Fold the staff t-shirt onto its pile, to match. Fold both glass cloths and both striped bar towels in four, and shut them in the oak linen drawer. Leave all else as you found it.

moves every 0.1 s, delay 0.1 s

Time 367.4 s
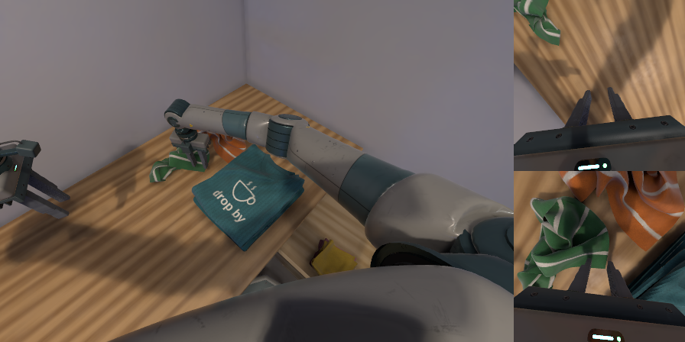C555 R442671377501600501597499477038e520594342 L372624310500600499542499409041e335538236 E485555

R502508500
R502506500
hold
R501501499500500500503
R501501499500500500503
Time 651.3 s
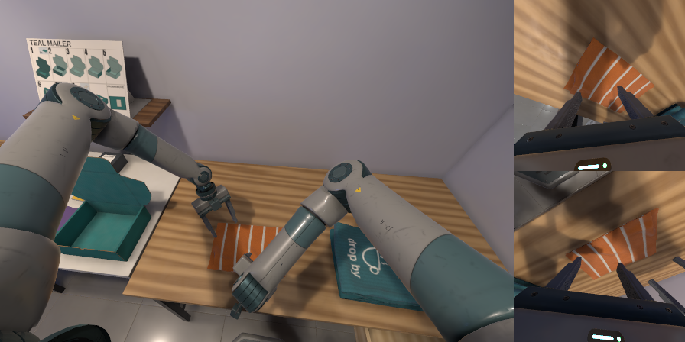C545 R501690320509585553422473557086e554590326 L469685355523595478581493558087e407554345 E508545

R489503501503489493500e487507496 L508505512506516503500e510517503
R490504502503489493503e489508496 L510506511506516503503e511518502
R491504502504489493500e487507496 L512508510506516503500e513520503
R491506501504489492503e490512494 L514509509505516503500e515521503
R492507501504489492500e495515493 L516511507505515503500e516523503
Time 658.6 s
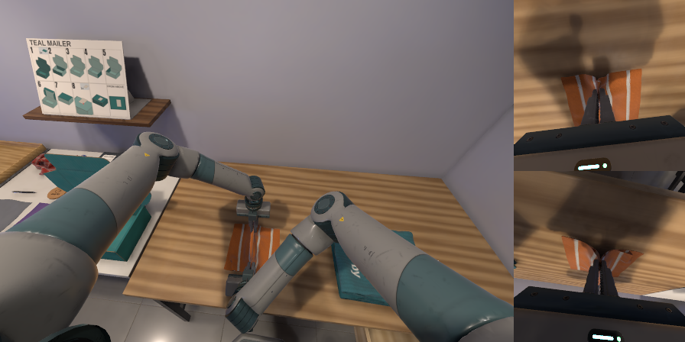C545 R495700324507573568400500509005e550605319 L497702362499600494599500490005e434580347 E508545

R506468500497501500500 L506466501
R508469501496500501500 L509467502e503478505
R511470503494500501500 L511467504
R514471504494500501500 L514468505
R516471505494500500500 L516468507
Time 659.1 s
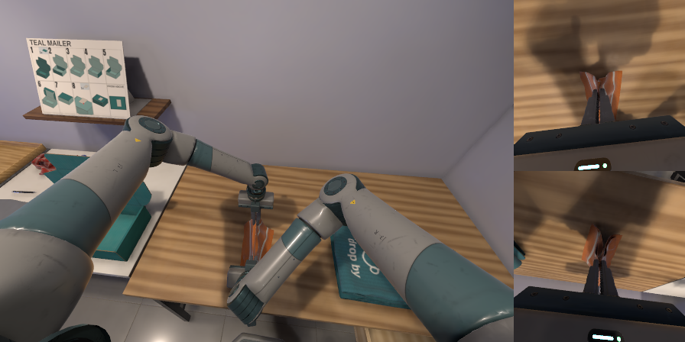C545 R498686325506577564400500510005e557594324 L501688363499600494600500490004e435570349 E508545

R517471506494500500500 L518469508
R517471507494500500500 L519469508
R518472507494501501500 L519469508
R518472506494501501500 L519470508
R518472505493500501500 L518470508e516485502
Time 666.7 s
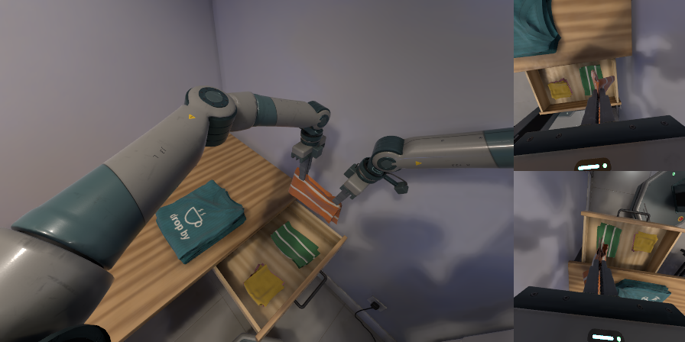C545 R571646357484597519425500434005e638539295 L546646386502600497575500566004e475554345 E508545

hold
hold
hold
R498499499500500500500 L498499499
E498503
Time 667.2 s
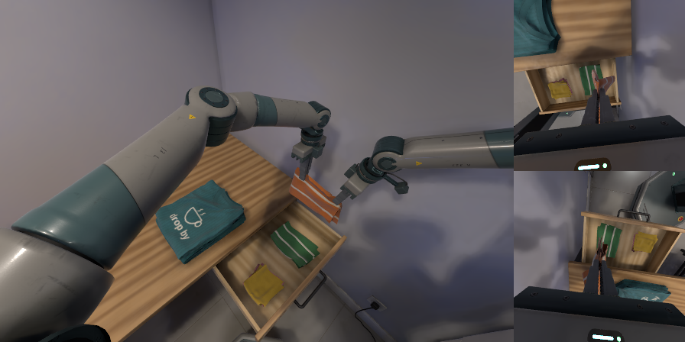C545 R571646357484597519425500434005e638539295 L546646386502600497575500566004e474554345 E508545

E487516
E473534
E466543
E473534
hold
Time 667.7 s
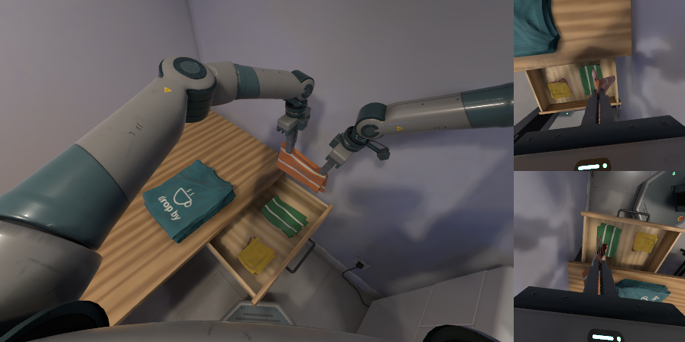C553 R555643367481597517433500426005e629537313 L528644392502600498567500574004e461552343 E501553

hold
hold
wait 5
R499501498 L498501498
R499506498e498508502 L498505498e504510499
R499512499e498514502 L498511498e504517499
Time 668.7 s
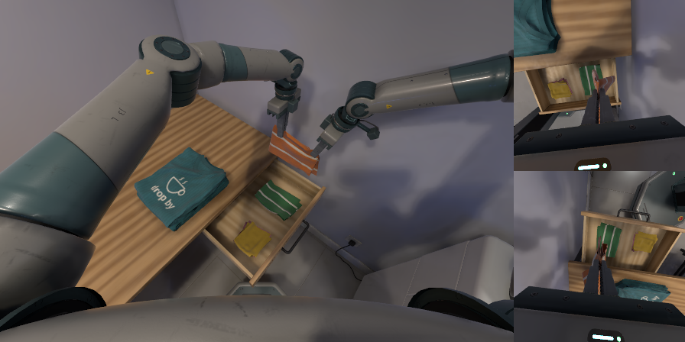C555 R553643368481597516435500424005e627537316 L524643393502600498565500576004e459552343 E500555

R500518499e498520502 L498518499e504523499
R499523499e498524502 L499523499e505527499
R499528498e497529503 L499528499e505531499
R499528498e498530502 L499528498e505532499
R500527498e498529502 L498527498e504532499
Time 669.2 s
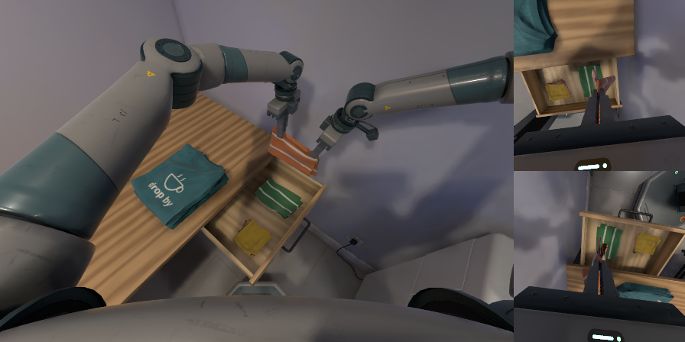C555 R552645369481597516435500424005e627538317 L524645393503600498565500576004e459553343 E500555

R500522499e498525502 L498522498e503528500
R499522499e498525502 L498521499e504527499
R499522498e498525502 L498522499e505527499
R499520498e498523502 L499519499e505525499
R499519498e498522501 L499519499e504524499
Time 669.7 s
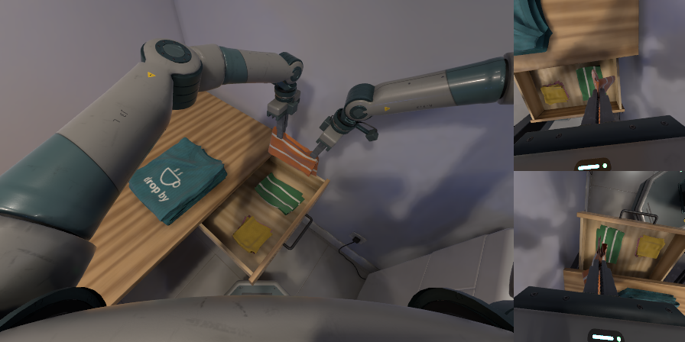C555 R553645369481597516435500424005e627539317 L524645393502600498565500576004e459554343 E500555

R499521498e498524501 L499520499e504526499
R499526498e498528502 L498525498e504530499
R500522499e498525502 L498522498e503527499
R500521499e498523502 L498520499e504525499
R499518499e498521501 L499517499e504523499
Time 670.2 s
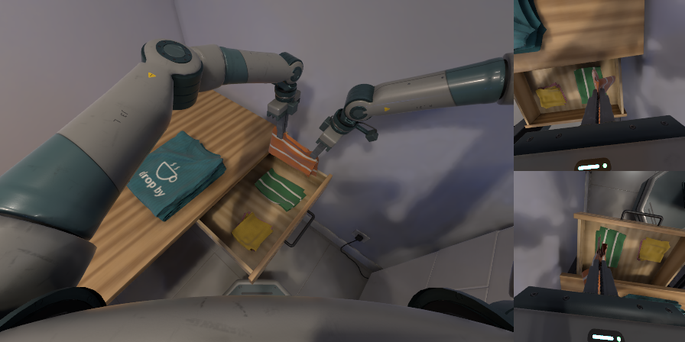C555 R553645369481597516435500424005e627538317 L524645393502600498565500576004e459554343 E500555

R499522498e498525502 L499521498e504527500
R499523498e498526502 L499523499e504528499
R499522499e498525502 L498523499e504528499
R500520499e498523501 L498520499e504525499
R500522499e498524501 L498521499e503526499
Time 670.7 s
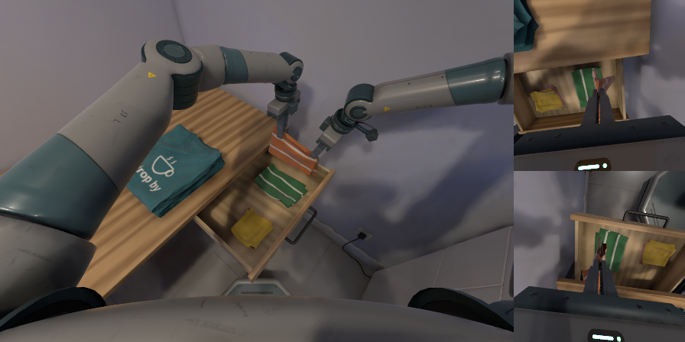C555 R553645369481597516435500424005e627538317 L524645394502600498565500576004e459554343 E500555

R499525498e498527501 L499524498e504529499
R499526498e498529502 L499526499e504531499
R499524499e499527501 L499524499e503530499
R500519499e499525500 L498519499e502526500
R500513499e499517500 L498513498e502521499
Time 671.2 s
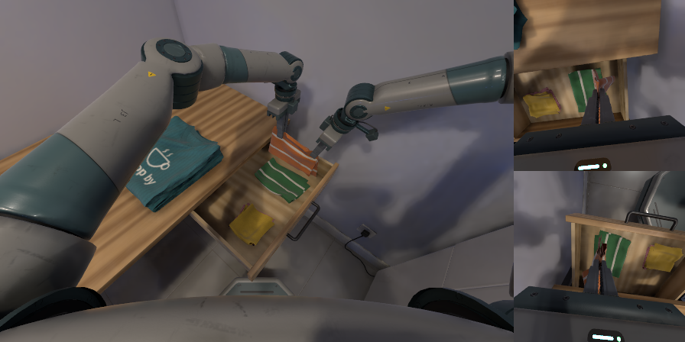C555 R553644369481597516435500424005e627538317 L524644394502600498565500576004e459553343 E500555

R499507498e499511501 Le502512500
R499502498 L499501499
hold
L499500499
hold
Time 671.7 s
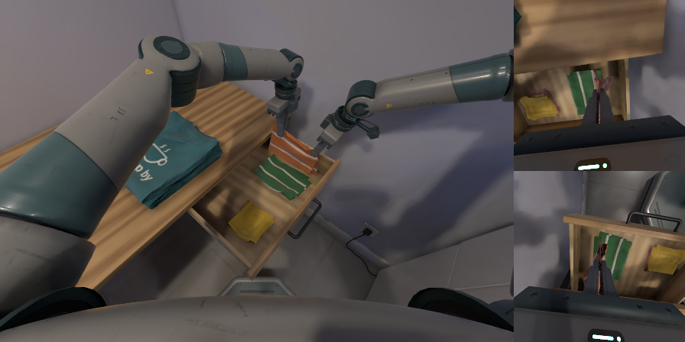C555 R553643369481597516435500424005e628536317 L524643394502600498565500576004e459551343 E500555

hold
hold
hold
R500502499 L499501500
R501506500 L500505501
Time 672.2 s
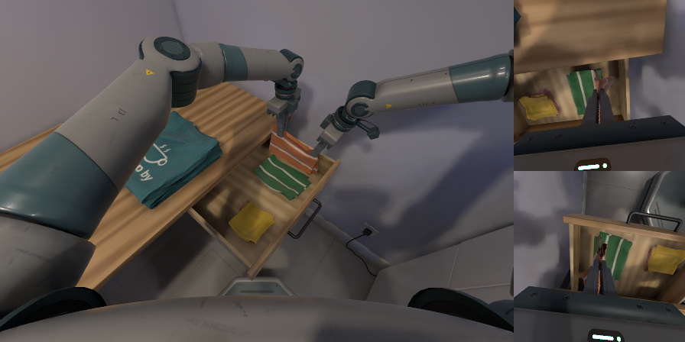C555 R553643369481597516435500424005e628536317 L524643394502600498565500576004e459551343 E500555

R502511501 L501510501
R503515502 L501514502
R503518501500501499500 L501517502
R502519501 L500518502
R501520499 L499519501
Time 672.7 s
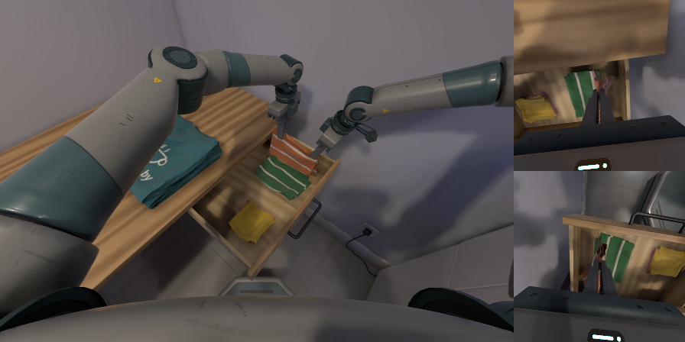C555 R554649370481597516435500424005e627540318 L525649395503600497565500576004e462557342 E500555

R500519499500501499500 L498518500501501499500
R499520497502501497500 L497519498503501498500
R498519496505501495500 L495518496506500496500
R495518492507501494500 L493517494508500494500e473500506
R493517490508500493500 L491516492508500493500
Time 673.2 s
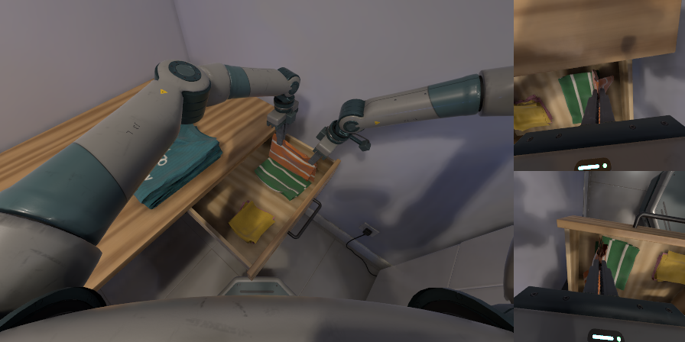C555 R553658369485597520434505425005e624546320 L525658394505600502565495575004e457561343 E500555

R492515488508500493500 L490514490508500493500
R491515487507500493500 L489513488507500493500
R489513486507500493500e487520509 L488511487507500493500
R488512485507501493500e488529507 L487511485507500493500
R488511485507501494500 L486510485507500494500
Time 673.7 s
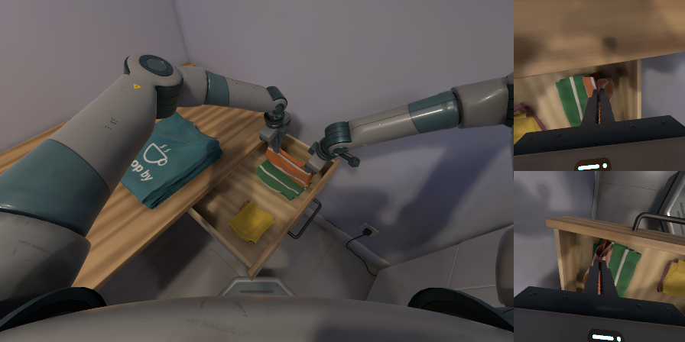C555 R549665365494595530435520426005e620554324 L521665390516598513564480574004e443559344 E500555

R489512486506501494500 L486511485506500495500
R489511486505500495500 L487510486505500496500
R488512485505500495500 L487511486504501496500
R488512485504500496500 L487511485504501496500
R488512485504500496500 L487511485504500496500e474516496
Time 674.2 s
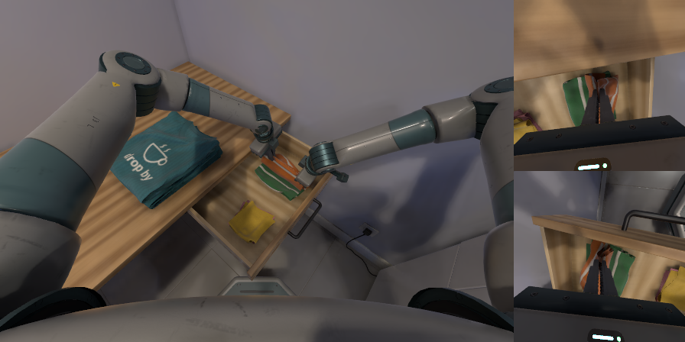C555 R544670359501592538437530429005e614563327 L516670384523595521563469572004e433559344 E500555

R489511485504500496500 L487510485504500497500e476517496
R489511485504501496500 L487511485503500497500e476517495
R488511485503501497500 L487510486503500497500e476520494
R488510486503500497500 L487510486503500497500e474525492
R488510486502500497500 L487509486503500498500e474524491
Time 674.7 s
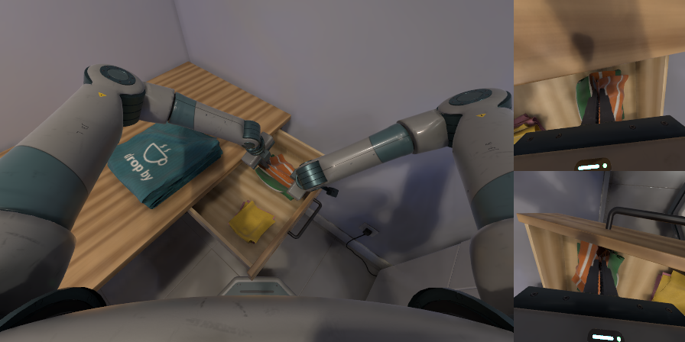C555 R539675353505590543438537431005e607571329 L511675378527593525561463570004e422567342 E500555

R489509486502500497500 L488508486503500498500e481518493
R491506488 L490505489
R494504492 L493504492
R497502495501500499500
L498500498
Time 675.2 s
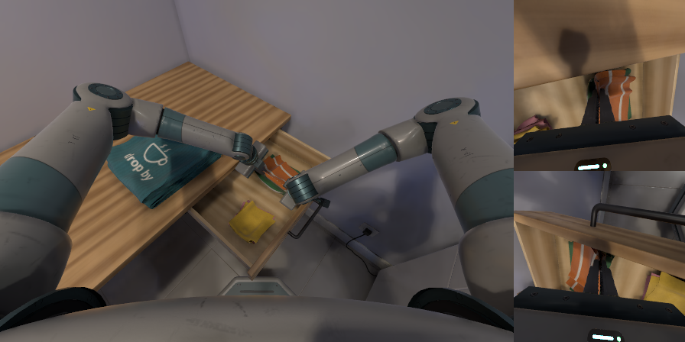C555 R535678349508589545439540431005e602576331 L507679374529591528560460569004e416572340 E500555

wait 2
L499499499
hold
R500499499500501500510 L499499499501500500510
R500499498499501501505 L498498498500500500506
R498498497498500501508 L498498496499500501508
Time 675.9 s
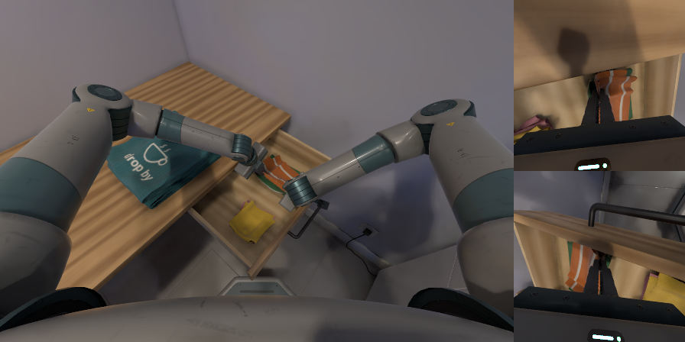C555 R535679348508589546439541432015e601576331 L506679374529591529560459569011e416572340 E500555

R496496495497500502500 L497497495497500502500
R494495494496500504513 L496496493496500504510
R494495492495500505500 L494495492494500504500
R493495492494500505500 L493495491494500505500
R493496491494500505500 L493495490494500505500
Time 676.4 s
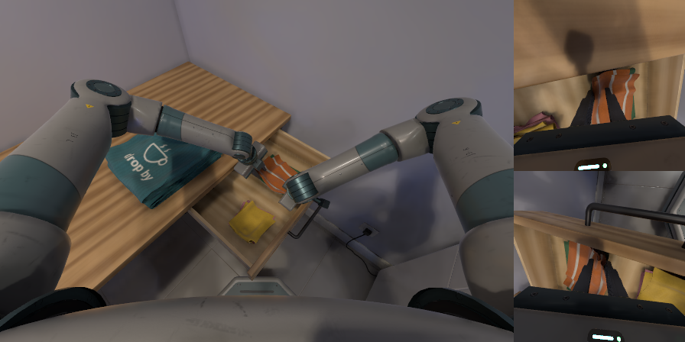C555 R533677346504591541437534430028e604574330 L504678371525594523562466571028e417568341 E500555

R492496491494500505500 L493495490494500505500
R492497490494500505500 L492496490494500505500
R492497490495500505500 L491498490494500505500
R492498490495500505500 L491499490495500505500e506493502
R492498490495500504500 L491498490495500504500e505493502
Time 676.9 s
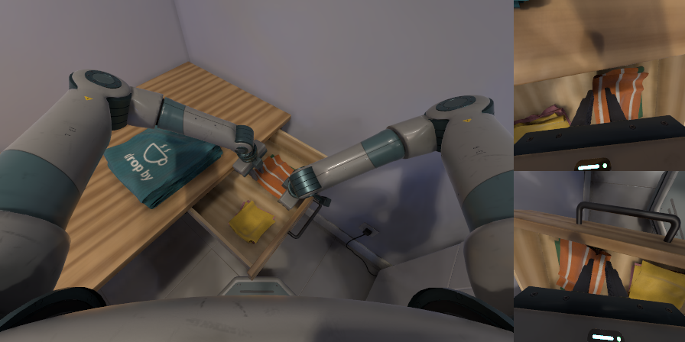C555 R530676343496594533435523427028e606573329 L501676367518597515564477573028e419565342 E500555

R492498490495500504500 L492498490496500504500
R491498490496500504500 L492498490496500504500
R491498490496500504500 L492498489496500504500
R492498490496500503500 L492498490496500503500
R492497491496500503500 L493497490496500503500
